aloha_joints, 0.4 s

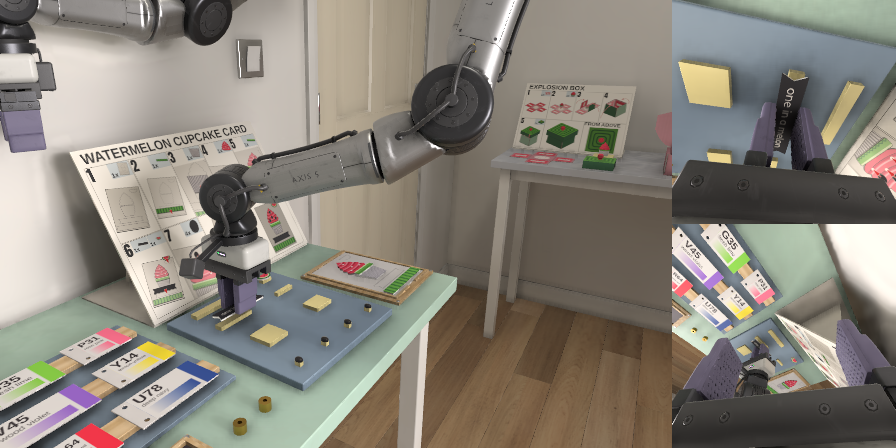R joints 55 -2 -35 45 27 -94 26, 660 -70 308, 0 0 -100, 0 -100 0, 94. L joints 22 7 -53 65 22 -74 64, 426 53 47, 1 0 -100, 35 -94 0, 19. Torso joints 700. Base. Camera 706 719 417, -54 -77 -33, -82 57 0
[0.376, 0.123, -0.919, 1.131, 0.383, -1.288, 1.119, 0.20, 0.955, -0.040, -0.616, 0.790, 0.472, -1.647, 0.455, 1.00, 0.700, 0.000, 0.000, 0.000]

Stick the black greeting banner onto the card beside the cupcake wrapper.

[0.186, 0.251, -0.967, 1.512, 0.297, -1.419, 1.287, 0.00, 0.955, -0.040, -0.616, 0.791, 0.471, -1.648, 0.455, 1.00, 0.700, 0.000, 0.000, 0.000]
